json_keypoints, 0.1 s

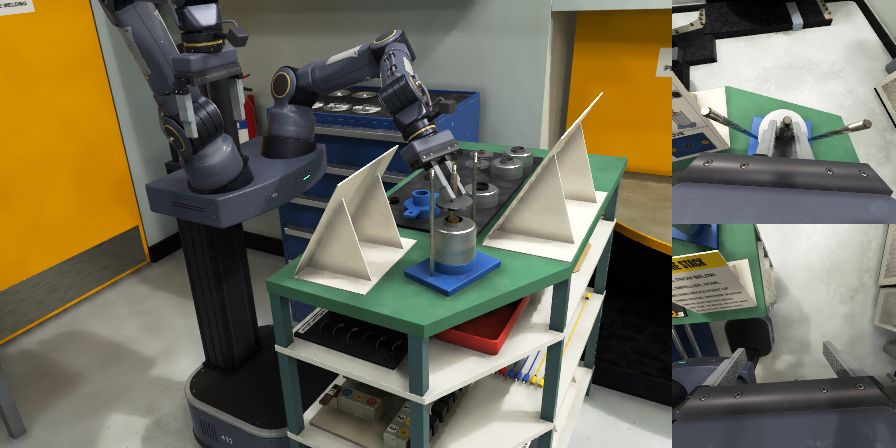R 343 -402 1217, 0 0 -100, 0 -100 0, 110. L 672 -120 1028, 60 -19 -78, -30 -95 0, 20. Base. Camera 1067 -1106 1453, -52 75 -42, 84 54 -7
{"right": {"points": [343.5, -402.2, 1337.0, 343.4, -337.1, 1217.1, 343.2, -467.1, 1216.9]}, "left": {"points": [600.2, -97.1, 1120.9, 666.1, -139.0, 1027.6, 678.3, -100.8, 1027.7]}, "base": [0.0, 0.0, 0.000]}

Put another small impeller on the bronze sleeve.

{"right": {"points": [343.4, -402.1, 1336.9, 343.4, -337.0, 1217.0, 343.2, -467.0, 1216.9]}, "left": {"points": [601.3, -97.1, 1097.0, 669.5, -129.4, 1003.1, 675.5, -110.3, 1003.1]}, "base": [0.1, -0.1, 0.000]}
